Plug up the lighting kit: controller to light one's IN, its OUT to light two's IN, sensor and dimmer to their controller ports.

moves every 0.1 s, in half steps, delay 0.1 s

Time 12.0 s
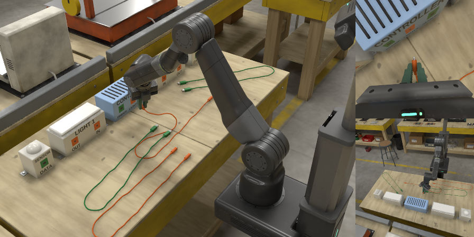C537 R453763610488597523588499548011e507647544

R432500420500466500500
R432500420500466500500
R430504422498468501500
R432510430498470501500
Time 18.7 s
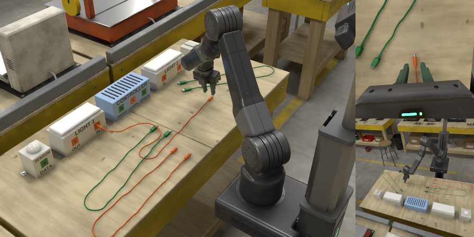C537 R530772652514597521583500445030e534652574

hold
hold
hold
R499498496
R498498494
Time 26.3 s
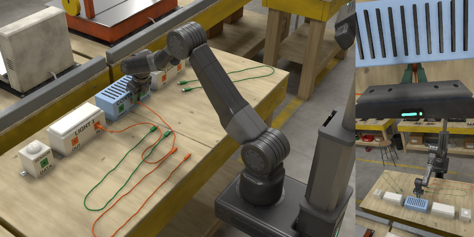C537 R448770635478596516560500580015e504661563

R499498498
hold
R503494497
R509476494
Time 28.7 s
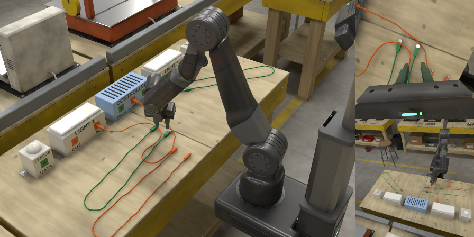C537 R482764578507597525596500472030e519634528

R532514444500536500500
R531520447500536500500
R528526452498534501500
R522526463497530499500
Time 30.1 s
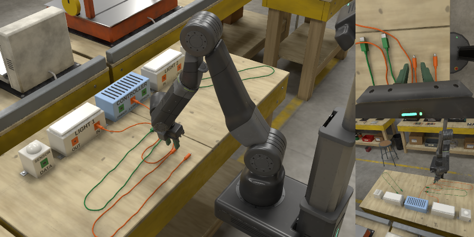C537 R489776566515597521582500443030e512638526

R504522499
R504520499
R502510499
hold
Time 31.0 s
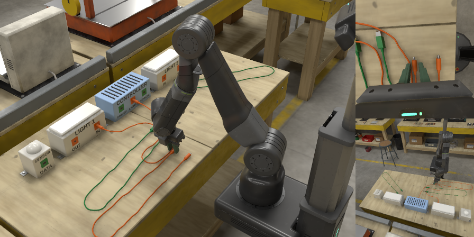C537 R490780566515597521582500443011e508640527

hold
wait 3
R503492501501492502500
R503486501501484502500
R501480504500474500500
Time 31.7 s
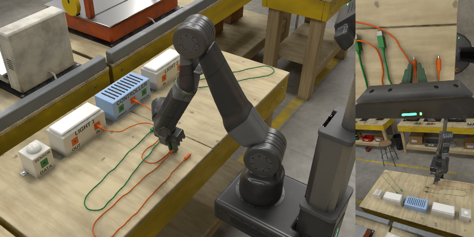C537 R490779566512597522587500450011e510639527

R500476506500468500500
R502472506500466500500
R503470503502464499500
R503472503502464499500
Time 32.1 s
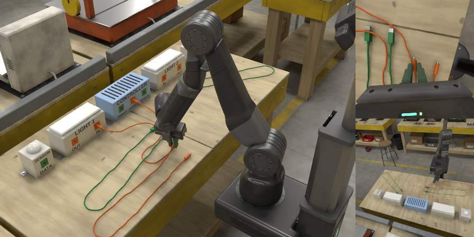C537 R490774567507597525596500471011e516635525

R502472506500464500500
R502472506500464500500
R500474506500464500500
R498476507500464500500
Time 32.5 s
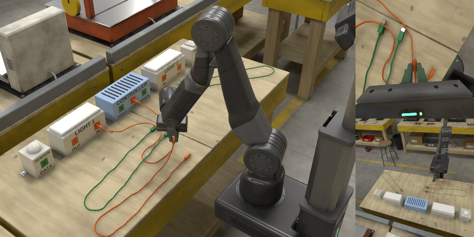C537 R490768568501597526600500498011e524632523

R497476508500464500500
R495478509500462500500
R493480509500462500500
R491480510500464500500
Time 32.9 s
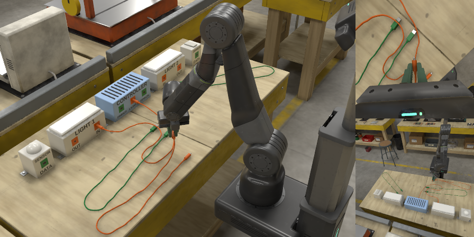C537 R488763570493597525596500529011e529629522

R492482512500464500500
R490484513500464500500
R486486514500464500500
R484488515500464500500
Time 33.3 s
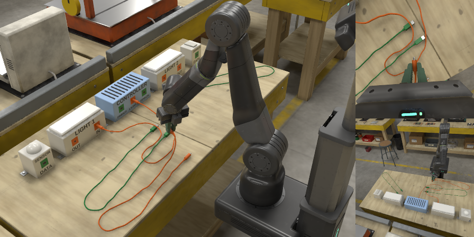C537 R486760573486597522584500554011e532628523

R483490517500462500500
R481490516500462500500
R476492516500464500500
R467492513500464500500
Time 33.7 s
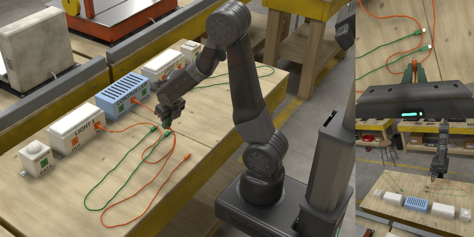C537 R481758577481597517567500574011e532629525

R454494509500464500500
R434496501500470500500
R414500489501476502500
R402504476
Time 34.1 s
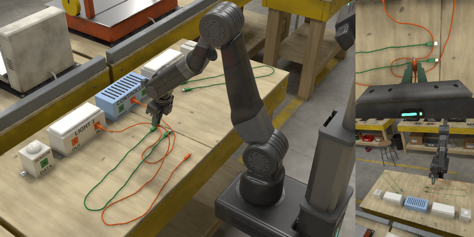C537 R467757577478597513551500586011e525632527

R400508471500500500500
R401508468500506500500
R401508468501506502500
R403508467499506503500
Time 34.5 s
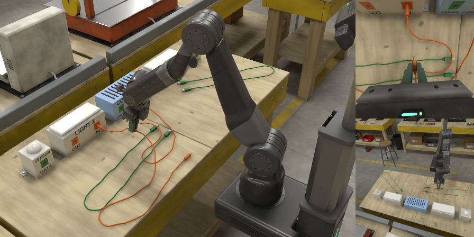C537 R446759571478597514553500585011e512637525

R401508468499506503500
R401508468501506502500
R403510467500506500500
R405516473500506500500
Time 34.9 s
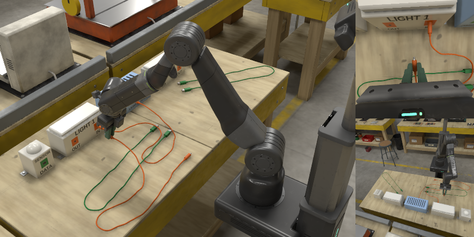C537 R424762564479597515557500582011e499646523

R410522480501506502500
R427524488
R448522495499502503500
R475512497
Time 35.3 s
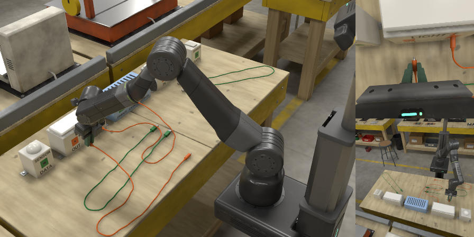C537 R407767561479597515559500581011e488655522

hold
hold
R503498501
R499500503
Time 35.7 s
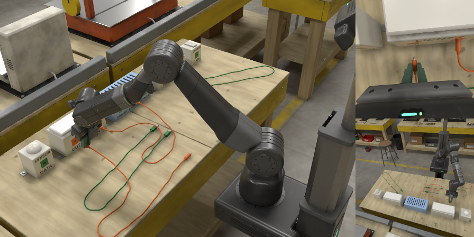C537 R406767561478596515559501581011e487656521

R487506511501500497500
R478510520
R474508521499502498500
R479502517
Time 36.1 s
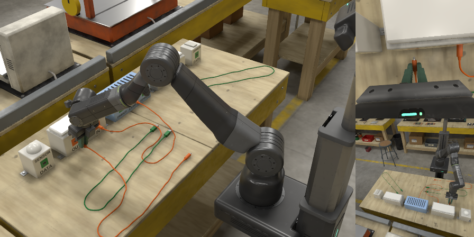C537 R401769564480597515560500580011e483661523

R484500515
R486498514
R487498511501500502500
R485498512
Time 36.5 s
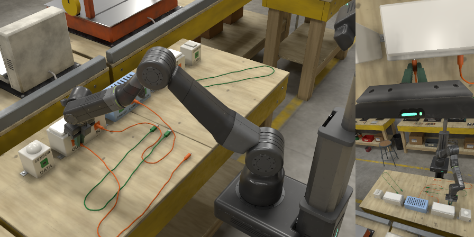C537 R398770566480597515560500580011e481664525

R484498515503500503500
R482498516504500505500
hold
R487498511
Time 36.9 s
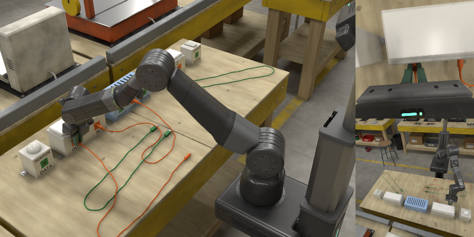C537 R397770567481597515560499580011e480665525

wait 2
R494498507
R500498504503500507519
R501498502502500506500
hold
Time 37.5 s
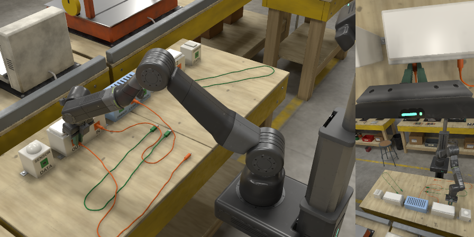C537 R397770567479597516560500580011e481664525

R500498504
hold
hold
R504494499
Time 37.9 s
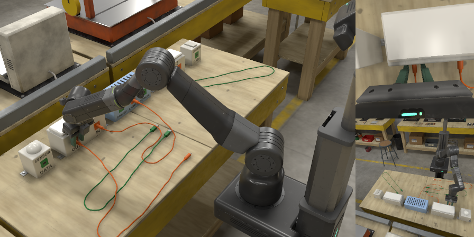C537 R397770568478596516560500580030e481664525

R509476494
R519456493500502500500
R546450491500512500500
R569458490500524500500
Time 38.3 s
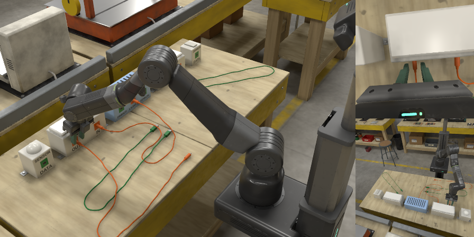C537 R399764566479596517561500579030e486658523

R582478489500532500500
R587496491499536498500
R588504493499536498500
R588504493500536500500
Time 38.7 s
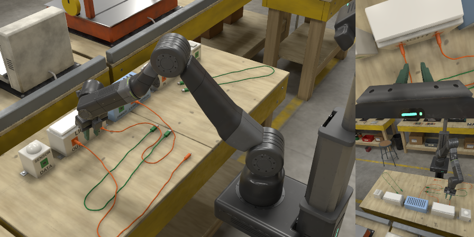C537 R419760564484596522580500559030e496648521

R590504493500536500500
R590504493500536500500
R588504493499536498500
R588504493499536498500
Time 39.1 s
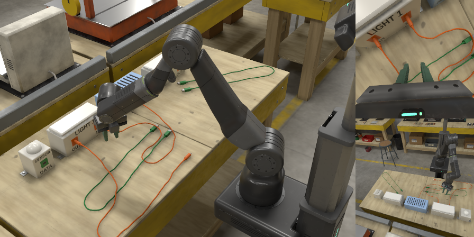C537 R438761562491596525593500536030e504642519

R588504493500536500500
R589502491500536500500
R587502491500536500500
R588504493500536500500
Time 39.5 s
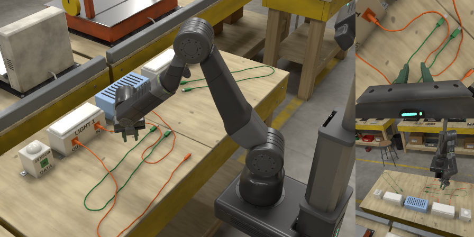C537 R454762561497596526599500513030e512636518

R588504493499536498500
R589504491497536499500
R589504491500536500500
R587504491500536500500
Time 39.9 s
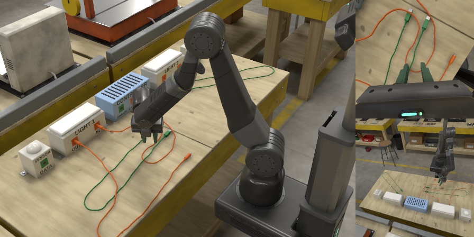C537 R475764559505597526598500482030e519633517

R584508490500536500500
R584512490500536500500
R580518490500536500500
R572526491499534498500
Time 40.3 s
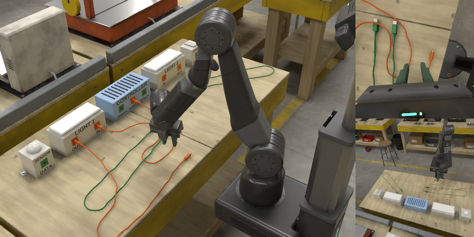C537 R491766557510597524591500460030e524630517

R555530493499530498500
R539528495500522500500
R523516497500512500500
hold
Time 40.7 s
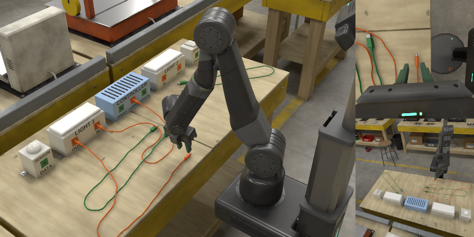C537 R502772556515597521582500443030e522632519

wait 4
R500500500
hold
hold
hold
R503520501
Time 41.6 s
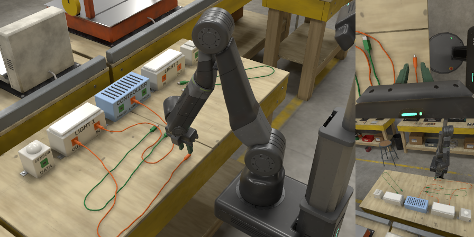C537 R502772556515597521582500442030e522632519

R505538502
R503544503
R503538503
R505524502499502503500
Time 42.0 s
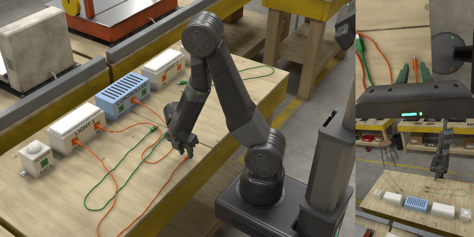C537 R502780556516597521582499442030e513637523

hold
hold
R501498497500500500470
hold
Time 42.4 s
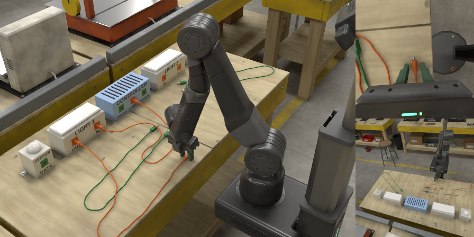C537 R503781556515597520581500441030e512637524

hold
hold
hold
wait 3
R501476502500492500500
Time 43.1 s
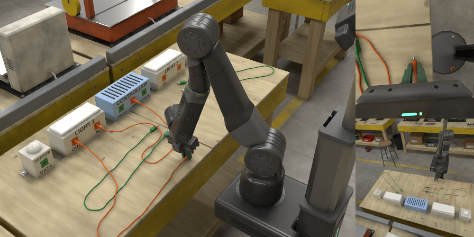C537 R503781556515597520581500441011e512637524

R500450504500482500500
R499434513500474500500
R498432529502468499500
R495446553502466499500
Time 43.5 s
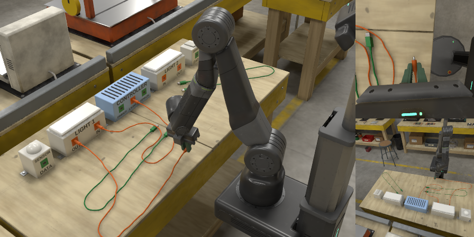C537 R502769560511597523590500457011e526630520

R493466576500466500500
R492486594500466500500
R490494601502464499500
R491498602502464499500
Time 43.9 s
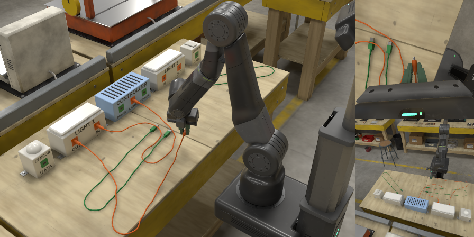C537 R500764578505597525598500482011e530630527

R492498604502466499500
R490500605502466499500
R489498603502466499500
R491498602500466500500
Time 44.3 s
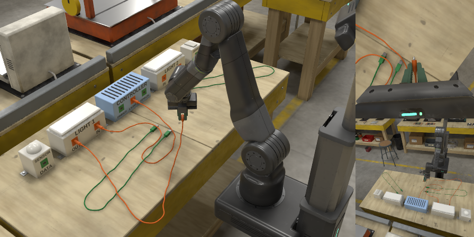C537 R498764601499597525600500507011e528634539

R491498602501464502500
R490498601503464501500
R492496600502466499500
R492496600502466499500
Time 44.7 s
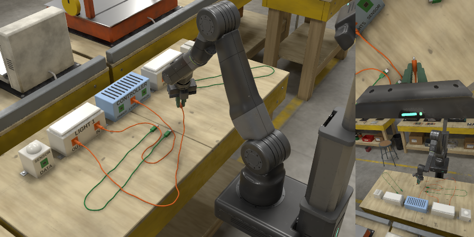C537 R496764626491597524594500535011e527640552

R490498601500466500500
R490498599500466500500
R492496600502464499500
R491496598503464501500
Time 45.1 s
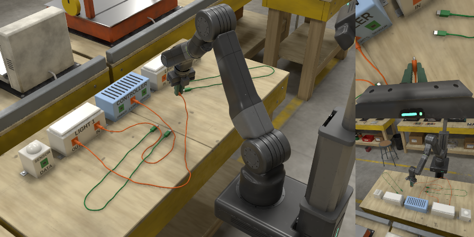C537 R494764648485597521581500558011e526648565

R490500599501466502500
R486508596500466500500
R483516588502468499500
R484518569503472501500
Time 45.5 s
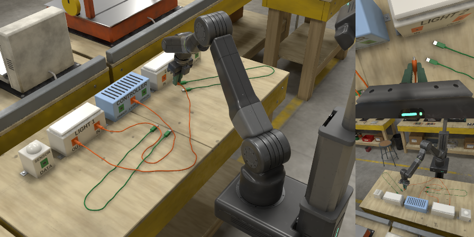C537 R491766666481597517567500574011e525662580

R487518548503480501500
R492510523501490502500
hold
hold
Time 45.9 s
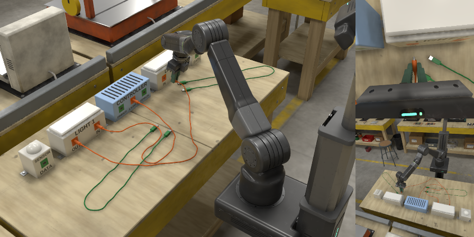C537 R489769673479596515559501580011e524668585

hold
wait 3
R500496496
hold
hold
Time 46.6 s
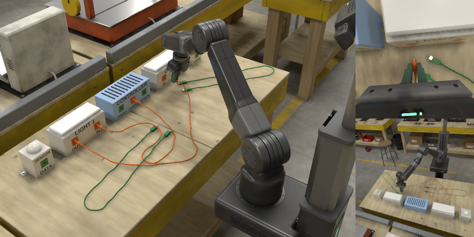C537 R489769673479596515560501580011e524668585

hold
R486504508501500497500
R472510517
R471510518
R477504513
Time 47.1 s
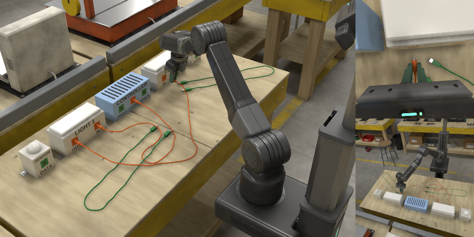C537 R486770676480597515560500580011e521673587

R483498511
R485498510
R486498508501500502500
R484498508
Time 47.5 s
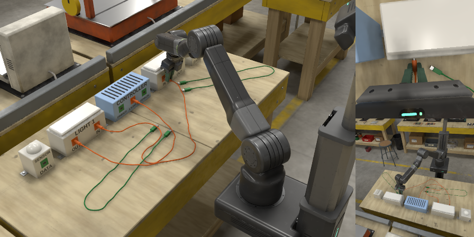C537 R482771678480597515559500580011e520676588

R481498512503500503500
R478498515506500504500
hold
hold
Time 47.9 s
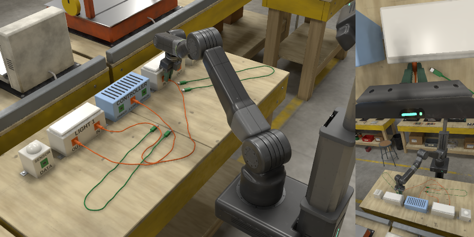C537 R481771679480597515559500580011e519678589

hold
R493498503
R497498499504500505519
R497498499
R497498499
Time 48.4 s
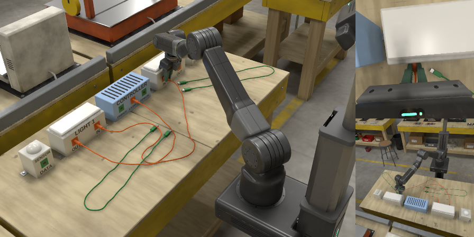C537 R481771679479597516559500580011e519677589

hold
R503492497
R508472493
R510454483500504500500
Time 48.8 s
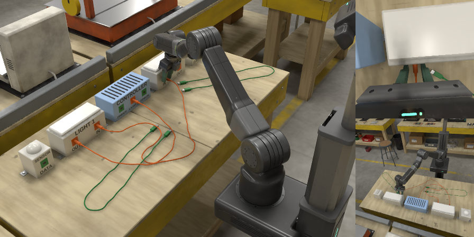C537 R480770680478596517559500580030e520675588

R507450463500514500500
R499458444500524500500
R493476434500532500500
R488494432499536498500
